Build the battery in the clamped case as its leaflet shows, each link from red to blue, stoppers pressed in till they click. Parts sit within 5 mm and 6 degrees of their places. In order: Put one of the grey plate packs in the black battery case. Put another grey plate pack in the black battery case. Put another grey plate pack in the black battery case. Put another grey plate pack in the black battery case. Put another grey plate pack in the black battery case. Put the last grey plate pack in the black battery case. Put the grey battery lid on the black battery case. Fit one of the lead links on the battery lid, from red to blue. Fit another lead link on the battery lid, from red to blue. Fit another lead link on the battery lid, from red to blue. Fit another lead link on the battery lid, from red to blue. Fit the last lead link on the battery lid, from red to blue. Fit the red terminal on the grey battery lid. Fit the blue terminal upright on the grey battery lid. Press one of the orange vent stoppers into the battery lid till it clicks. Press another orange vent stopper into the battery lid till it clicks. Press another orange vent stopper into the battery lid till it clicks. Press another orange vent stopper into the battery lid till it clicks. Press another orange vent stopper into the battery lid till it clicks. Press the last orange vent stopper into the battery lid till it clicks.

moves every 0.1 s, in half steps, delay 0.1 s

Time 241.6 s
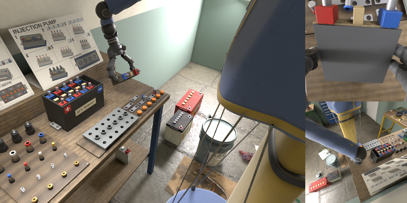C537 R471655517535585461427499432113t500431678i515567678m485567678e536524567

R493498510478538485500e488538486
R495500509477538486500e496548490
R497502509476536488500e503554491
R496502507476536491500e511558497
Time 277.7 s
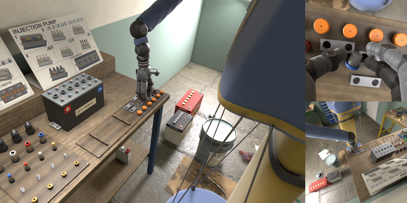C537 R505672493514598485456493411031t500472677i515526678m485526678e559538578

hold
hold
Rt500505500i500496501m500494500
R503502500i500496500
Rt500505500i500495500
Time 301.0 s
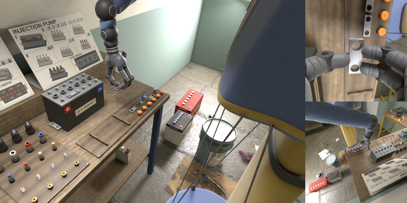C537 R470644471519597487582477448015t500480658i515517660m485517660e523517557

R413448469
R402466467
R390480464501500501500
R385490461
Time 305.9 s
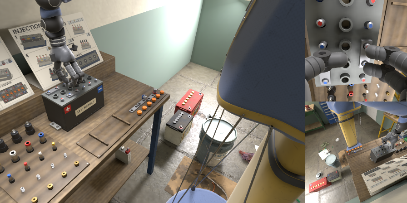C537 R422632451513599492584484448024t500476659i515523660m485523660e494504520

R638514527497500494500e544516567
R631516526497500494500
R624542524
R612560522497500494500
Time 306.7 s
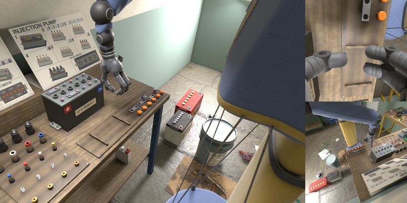C537 R471649460518598489583479448025t500476659i515523660m485523660e514515549

R567590514499500499500
R548564510
R526532505
hold
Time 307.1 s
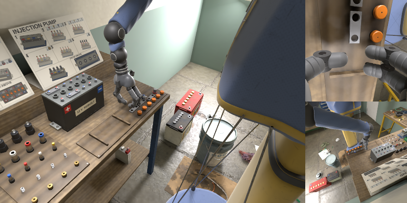C537 R484668463519597488582477448025t500476659i515523660m485523660e519527552

R501500501500500500500
hold
hold
R507506507
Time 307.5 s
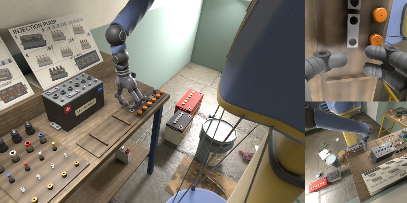C537 R485669463519597488582477448025t500476659i515523660m485523660e520529552

R510514513
R515524519
R515530519
R513536515
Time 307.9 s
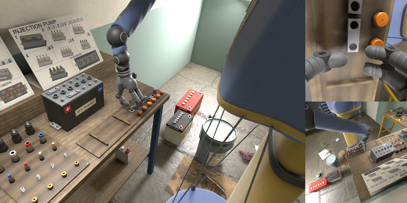C537 R486672465520597488582477448025t500476659i515523660m485523660e521530553

R507534507e490524482
R504526504500500500500e485516481
R503518500
hold
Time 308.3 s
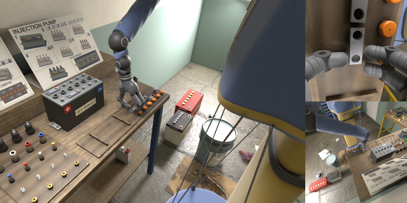C537 R487678467520597488582477448025t500476659i515523660m485523660e522533553

Rt500504500i500496500m500496500
Rt500505500i500495500m500495500
Ri500495500m500495500
R504506501t500504500i500495500m500495500
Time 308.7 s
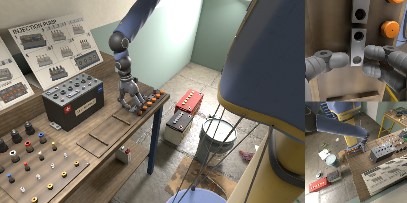C537 R487679467519597488582478448019t500479658i515520660m485520660e522534553

Ri500495500m500495500
Rt500499500i500499499m500499499
Rt500501499i500498498m500497498
Rt500503498i500497497m500496497
hold
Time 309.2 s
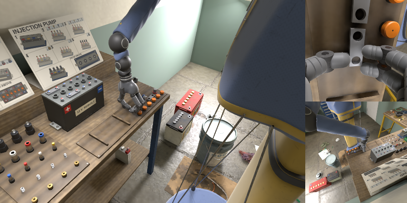C537 R487679467519597488583478448015t500480658i515518660m485518660e522534553

Rt500504499i500495498m500495498
hold
hold
R504496501
R503482500
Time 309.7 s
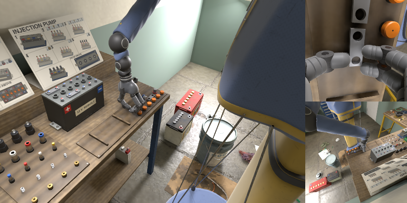C537 R487679467519597488583478448015t500480658i515518660m485517661e522534553

R492452500
R477422498
R459398497t500506497e474434486
R445390497e468428478
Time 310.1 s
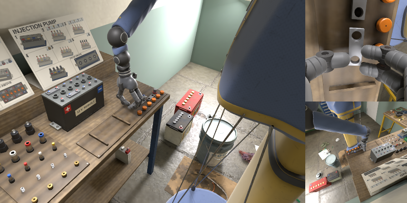C537 R485670467519597488582477448015t500479659i515517660m485517660e522528554

R435386496e463426472
R431392494e463434467
R422406495500500500500e458442460
R414416495
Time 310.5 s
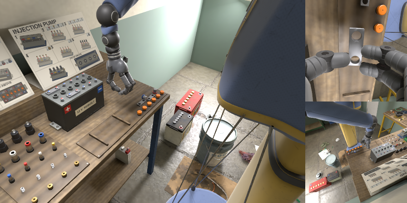C537 R472647466519597488582477448015t500480659i515517660m485517660e518513552

R407442494
R397456492501500501500
R387476491
R380490490
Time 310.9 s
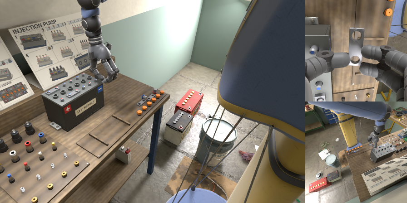C537 R452633464519597488582477448015t500480659i515517660m485517660e510504544

R374500490501498501500e421510389
R371506490e418512374
R378510491502500504500
R395512494
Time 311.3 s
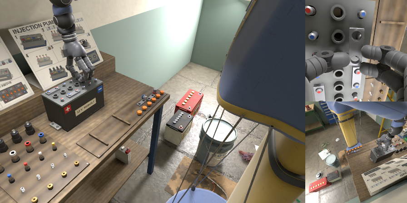C537 R426632462520597488583477449015t500480659i515517660m485517660e497504525

R431514497
R465512499
R490508502
R503504503
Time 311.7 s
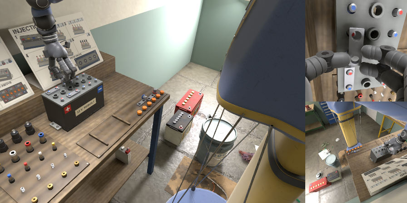C537 R409635461519597488583477448015t500480659i515517660m485517660e490507511

hold
R506502503501500501500
hold
R504502501501500501500
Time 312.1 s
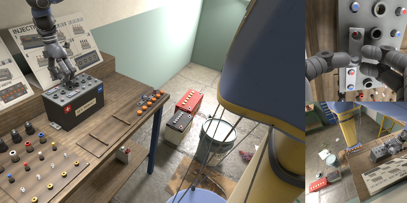C537 R408635461518598489583479448015t500480659i515517660m485517660e490507511

R504502501504500504500
R506504500507500510500
R506508500510500515500
R507514501510500515500
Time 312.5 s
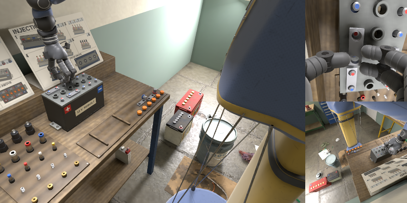C537 R408636461515599491584483448015t500480659i515517660m485517660e490506512

R507518501507500510500
R504520501
R503518500501500501500
R503512503
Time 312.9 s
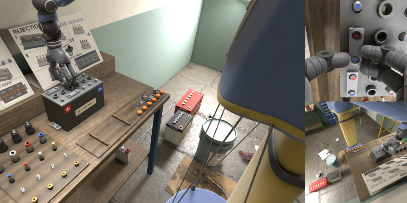C537 R408639461508600497585492447015t500480659i515517660m485517660e491507514

R504506501
hold
hold
Rt500503498i500498499m500498499
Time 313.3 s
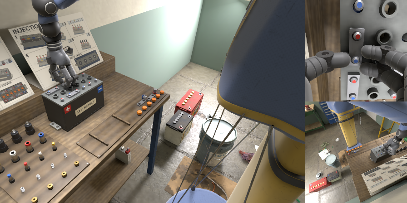C537 R408641461507600497585492447015t500480659i515517660m485517660e491508514

Rt500500501i500499500m500499500
Rt500498500i500502500m500502500
Rt500497500i500503500m500503500
Rt500495500i500505500m500505500
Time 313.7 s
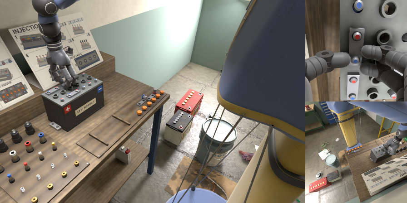C537 R408641461507600497585492447015t500479659i515517660m485517661e491508514

Rt500497500i500505500m500505500
Rm500505500
hold
Rm500503500
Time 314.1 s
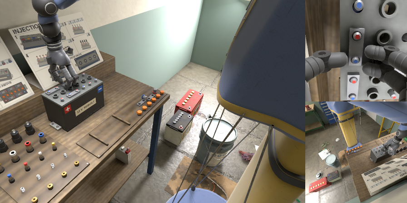C537 R408641461507600497585492447024t500475659i515522660m485521660e491508514

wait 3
R504500501
Rm500501501
R506490503
R509474503
R526452505t500492500i500509500m500508500
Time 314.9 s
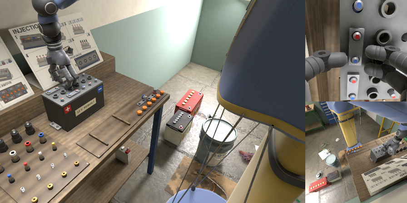C537 R408640461507600497585492447026t500475659i515523661m485524660e491508514

R557432507497502497500t500487504i500517508m500516508e513462524
R585424512496504496500t500483513i500523517m500522517
R606430516496504493500t500484516
R615450516496506493500
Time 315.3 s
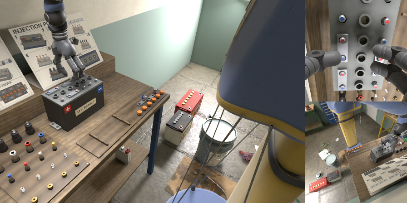C537 R418628462508600496584491446055t500463664i515539670m485540670e497498525

R615474516496506493500t500496505
R615504516494506492500i500500501e534512546
R615532516494504492500
R616554515494504492500t500498500
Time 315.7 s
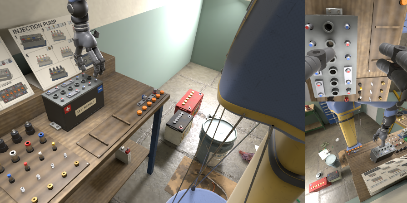C537 R441621465511599493581487443073t500453677i515548678m485548677e509495541

R618572516496506493500
R616578517496506493500
R616582517496504493500e530564535
R615582516496504493500e532562530
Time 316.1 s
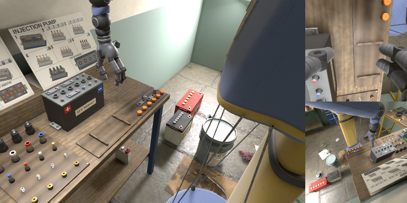C537 R465635468514598490579482441075t500451677i515548678m485548677e519505553

R613582515494506494500e535562530
R615586516494506494500
R614582517494504494500
R602572515496504496500
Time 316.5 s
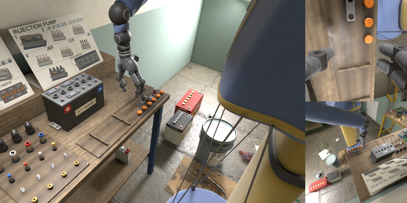C537 R488652471518597486575477438075t500451677i515548678m485548677e529517562

R578556511497504497500
R550534506
R521514504
hold
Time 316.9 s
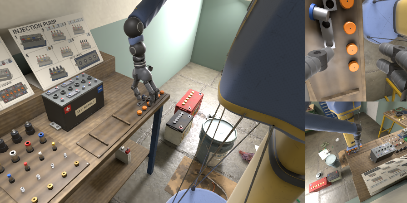C537 R504664473520597483573474437075t500451677i515548678m485548677e538526568

hold
hold
R503514500499500499500e483508486
R503526500e480514483
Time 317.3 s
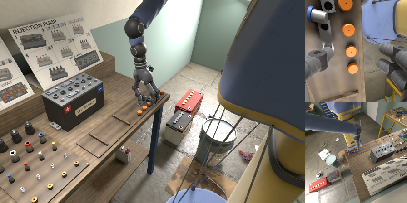C537 R505664473520597483573474437075t500451677i515548678m485548677e539527568

R503532500
R503532500
R503522500
R503514500
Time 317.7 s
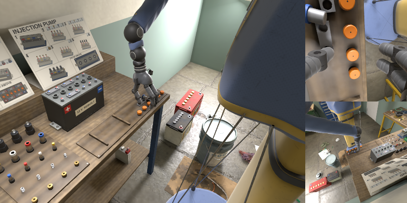C537 R505670473521596483573473437074t500451676i515548678m485548677e537530567

R503512497
R503512494
R500510492497500497500t500497501
R500510492t500496501
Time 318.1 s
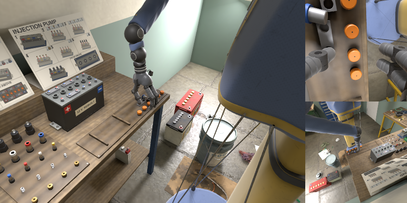C537 R504670473519597484573475437072t500453676i515548678m485548677e537530567

R500510492t500495502
R500510492
R497510492t500494502
R494510492
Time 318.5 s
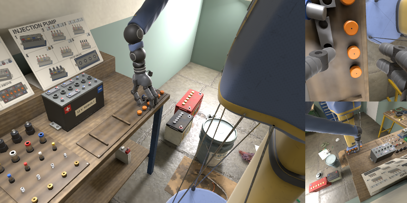C537 R503670472519597484573475436072t500454676i515548678m485548677e536530566

R487512496t500493501
R479512502t500492501
R473510508t500490501
R472508509
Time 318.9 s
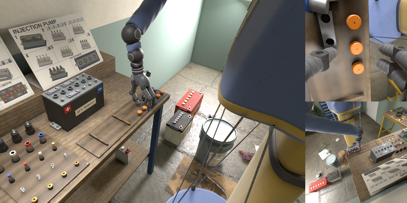C537 R500670471519597484573475436069t500456676i515548678m485548677e534531564

R475498509t500499500
R479486508t500502500i500496496m500494494
R486476506500504503500t500511492i500488484m500486483e486482492
R492470506503510506500t500511489i500487483m500487484
